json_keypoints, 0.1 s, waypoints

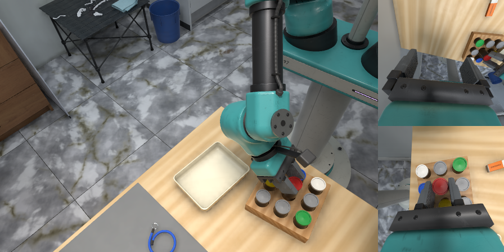R 627 86 94, -7 68 -73, 99 10 0, 33. L 682 321 230, 0 0 -100, 0 -100 0, 94. Camera 978 128 716, -43 -42 -80, -63 77 -7
{"right": {"points": [635.7, 3.8, 181.7, 601.4, 83.1, 94.3, 653.6, 88.4, 94.4]}, "left": {"points": [682.1, 321.1, 350.5, 682.1, 264.1, 230.5, 682.1, 378.1, 230.5]}}

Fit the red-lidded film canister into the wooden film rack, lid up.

{"right": {"points": [637.5, 4.0, 175.5, 609.2, 84.0, 88.5, 647.6, 88.1, 88.4]}}
